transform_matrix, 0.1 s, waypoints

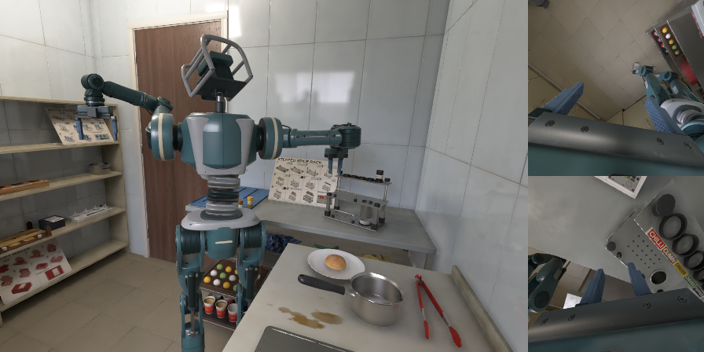R 161 -602 262, 1 -1 -100, 4 -100 1, 41. L 154 472 425, 0 0 -100, 0 -100 0, 110. Base. Camera -1030 92 519, 94 -25 -22, -25 -97 3
right matrix: 0.999 0.037 0.005 0.161 0.037 -0.999 -0.007 -0.602 0.005 0.008 -1.000 0.262; gripper: 0.041
left matrix: 1.000 0.000 0.000 0.154 0.000 -1.000 0.000 0.472 0.000 0.000 -1.000 0.425; gripper: 0.110
base: 0.000 0.000 0.000

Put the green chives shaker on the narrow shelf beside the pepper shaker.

right matrix: 0.966 0.258 0.006 0.190 0.258 -0.966 -0.002 -0.536 0.005 0.003 -1.000 0.240
left matrix: 1.000 0.000 0.001 0.154 0.000 -1.000 0.000 0.472 0.001 0.000 -1.000 0.425
